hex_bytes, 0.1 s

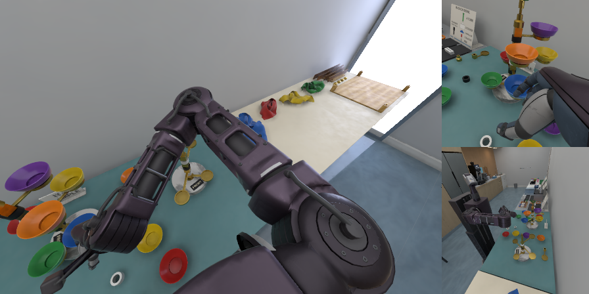R -303 409 33, -33 85 -42, -80 -1 61, 30, tips 13 10 104, 13 69 105, 6 37 62, -9 34 55, -18 33 50. Base. Head -36 49. Camera 659, 0 76 65, 100 0 0

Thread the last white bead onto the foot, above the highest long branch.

76B7FE9357F88038219E6800800800800800800800800800800800800800800800800800800800800
